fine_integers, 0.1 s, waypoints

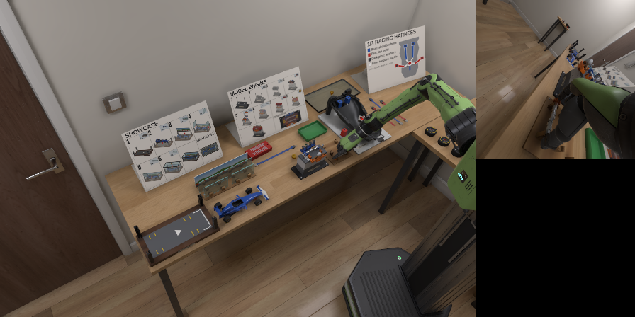R 284 -515 37, 16 -20 -97, 90 43 6, 57, tips 15 -1 124, 15 97 126, 6 44 68, -10 40 60. Base. Camera 940 614 1447, -8 -63 -77, -99 12 0
28446,-51482,3670,15548,24399,-1205,5701,1479,-149,12448,1512,9729,12567,619,4374,6778,-970,4017,5987,0,0,0

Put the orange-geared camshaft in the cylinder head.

28446,-51482,4670,15771,25017,-547,4228,1542,2083,12491,1605,7526,12762,620,4426,6394,-970,4115,5743,3,0,-2
